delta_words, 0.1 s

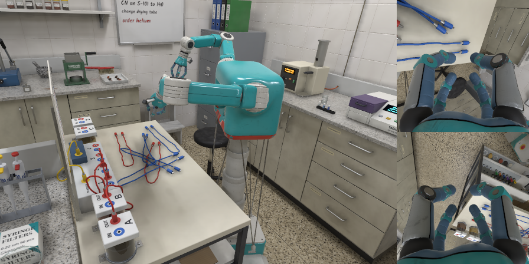R -122 404 1641, -29 96 -3, 9 0 -100, 34, tips 0 -24 124, 24 0 123, 0 24 123, -24 0 123. L -212 490 1230, -40 81 43, -91 -40 -8, 35, tips 0 24 123, 23 0 123, 0 -24 123, -24 0 124. Base. Camera 649, 2 44 90, 100 -4 0

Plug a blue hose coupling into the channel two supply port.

R right 0 open 1i500500500m500500500r500500500 L left 9 down 22 away 56 tipaway 2 cw 6 tipleft 2 close 1t500500500i500500500m500500500r500500500 B500500500
